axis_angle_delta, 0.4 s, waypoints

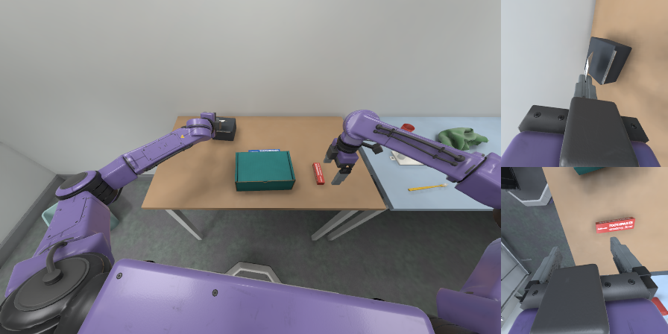R 516 -245 155, -7 -1 -100, 99 13 -7, 94. L 709 252 176, 86 3 -50, -50 -2 -86, 0. Base. Camera 122 10 675, 58 8 -81, 14 -99 0

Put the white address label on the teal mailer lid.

right position: 0.0 0.1 0.0; rotation: 0.93 -0.36 -0.09 0.2; gripper: 9.4
left position: -0.2 -0.4 0.0; rotation: -0.03 -0.14 -0.99 0.6; gripper: 0.0
base: 0.0 0.0 0.0
